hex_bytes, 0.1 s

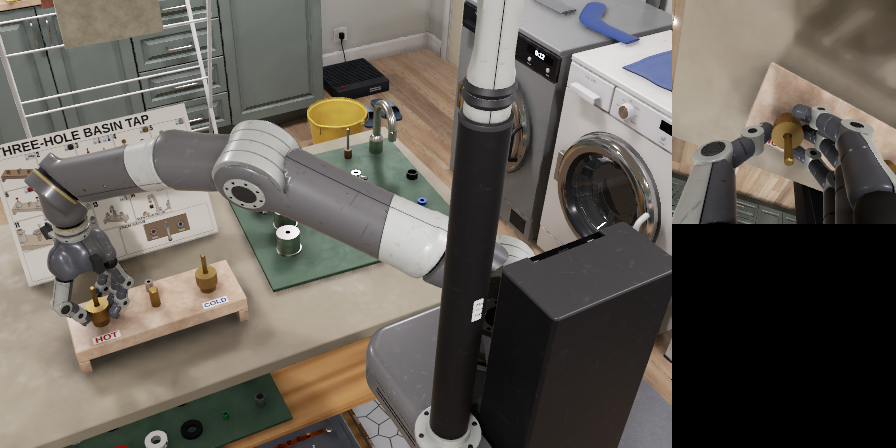R -464 953 992, 0 100 -1, 65 1 76, 35, tips 0 -26 175, 30 19 176, 0 33 179, -30 19 176. Base. Camera 1054, -1 61 79, 100 2 0

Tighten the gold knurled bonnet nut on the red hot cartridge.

8108077FF803804A9DDEA8008008008008008008007F47F5800800800800800800
